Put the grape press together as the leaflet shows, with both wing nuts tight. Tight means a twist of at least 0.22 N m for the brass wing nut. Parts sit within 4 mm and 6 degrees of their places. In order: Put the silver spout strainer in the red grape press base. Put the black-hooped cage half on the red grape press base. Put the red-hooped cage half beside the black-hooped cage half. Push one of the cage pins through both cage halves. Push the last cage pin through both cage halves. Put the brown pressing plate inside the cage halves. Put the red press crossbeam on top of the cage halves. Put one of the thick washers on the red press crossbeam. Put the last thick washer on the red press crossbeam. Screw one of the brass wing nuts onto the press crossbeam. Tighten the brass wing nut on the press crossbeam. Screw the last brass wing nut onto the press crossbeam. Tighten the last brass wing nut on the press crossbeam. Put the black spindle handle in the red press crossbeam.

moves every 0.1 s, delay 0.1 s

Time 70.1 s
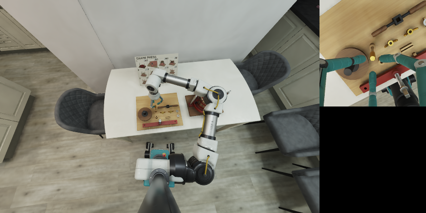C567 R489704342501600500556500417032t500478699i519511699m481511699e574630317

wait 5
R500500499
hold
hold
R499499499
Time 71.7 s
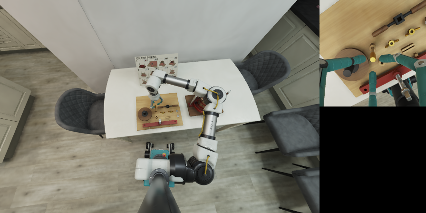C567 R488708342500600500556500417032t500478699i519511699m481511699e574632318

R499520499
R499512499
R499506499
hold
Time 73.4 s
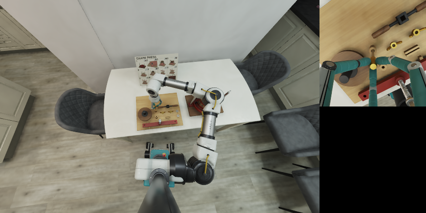C567 R488715342500600500556500417011t500489701i511506701m490507701e574636318

hold
hold
R499494499
R499487499
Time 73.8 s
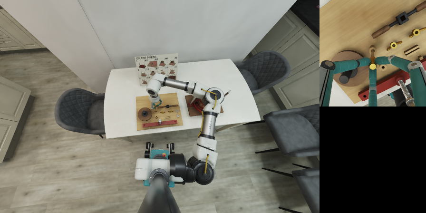C567 R488715342500600500556500417010t500489700i511505700m490506700e574636318

R499477499
R499470499
R499470499e502484496
R499475499
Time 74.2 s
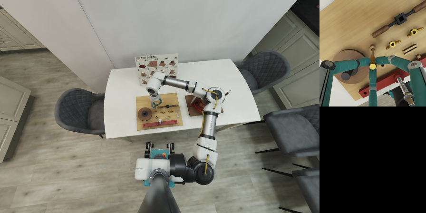C567 R489710342500600500556500417010t500489700i511505700m490506700e574634318

R499484499
hold
hold
hold
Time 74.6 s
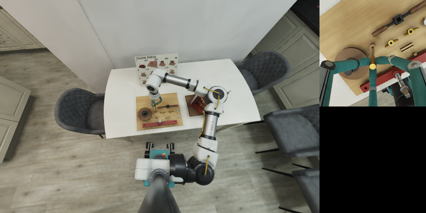C567 R488704342500600500556500417010t500489700i511505700m490506700e574630317

hold
R503494499
R509489498
R522483496
R536479494
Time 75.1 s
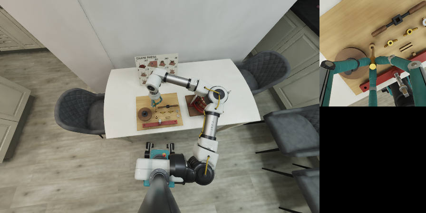C567 R490703342500600500556500417010t500489700i511505700m490506700e575629316

R550476492
R559476491
R564477490
R567478490500500500500
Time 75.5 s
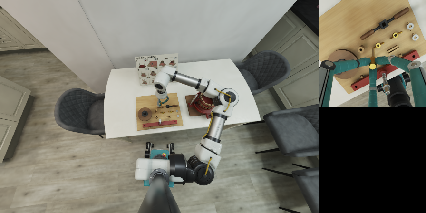C567 R503696340500600500556500417010t500489700i511505700m490506700e587627311

R568479490e557500462
R568480490e553501460
R568480490e551501457
R568481491
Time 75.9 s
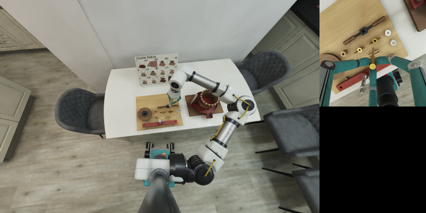C567 R525690337499600501556501417010t500489700i511505700m490506700e605627299

R568481494
R568481496
R568481500
R568481504499500500500
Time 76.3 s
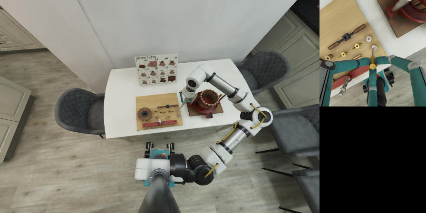C567 R546684335499600500556501417010t500489700i511505700m490506700e619629285

R567481511
R564481519e516503476
R556482531
R548485542
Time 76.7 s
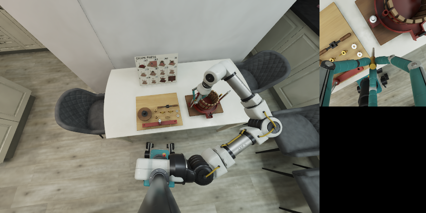C567 R568678338498600500556501417010t500489700i511505700m490506700e626631275

R539491548
R531497548501500499500
R522504537
R513508524
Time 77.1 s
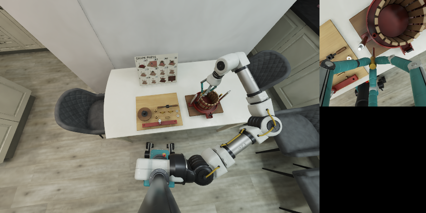C567 R582675351498600499556500417010t500489700i511505700m490506700e624630278

R506507512
hold
hold
hold
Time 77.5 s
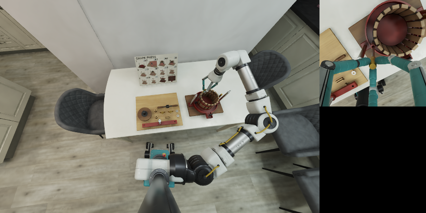C567 R586677358499600500556501417010t500489700i511505700m490506700e622630280

hold
R499502498
R499505498
R499507498
R499507499501500501500
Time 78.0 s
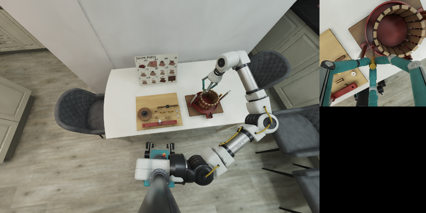C567 R586678358499600500556501417010t500489700i511505700m490506700e623631280

R499507499
R499508499
R499512498500500500500
R499516498
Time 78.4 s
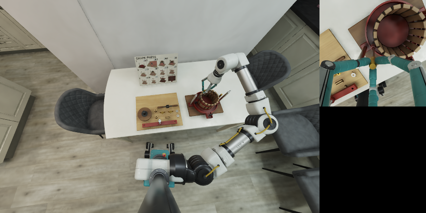C567 R586681358498600501556502417010t500489700i511505700m490506700e623632279

R499521498
R499523498
R499522498e504507497
R499518498
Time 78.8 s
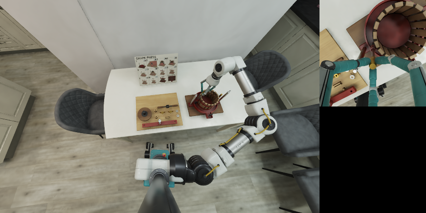C567 R586688358498600500556501417010t500489700i511505700m490506700e624635278

R498516498
R498515499
R499519499
R499522500
